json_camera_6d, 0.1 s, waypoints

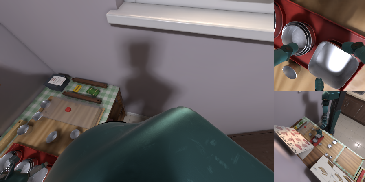R -491 390 418, -33 39 86, 89 44 14, 91, tips 0 -52 153, 47 27 153, -47 27 153. Base. Head -42 59. Camera 651, 0 -52 -85
{"arm": {"position": [-0.491, 0.390, 0.418], "rotation": [0.324, -0.809, 0.491, 0.887, 0.440, 0.140], "gripper": 0.091, "thumb": [0.000, -0.052, 0.153], "index": [0.047, 0.027, 0.153], "middle": [-0.047, 0.027, 0.153]}, "base": [0.000, 0.000, 0.000], "head": [-0.741, 1.025]}

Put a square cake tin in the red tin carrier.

{"arm": {"position": [-0.489, 0.396, 0.419], "rotation": [0.329, -0.807, 0.491, 0.888, 0.441, 0.131], "gripper": 0.076, "thumb": [0.000, -0.052, 0.153], "index": [0.039, 0.022, 0.153], "middle": [-0.039, 0.023, 0.153]}, "base": [0.000, 0.000, 0.000], "head": [-0.741, 1.025]}
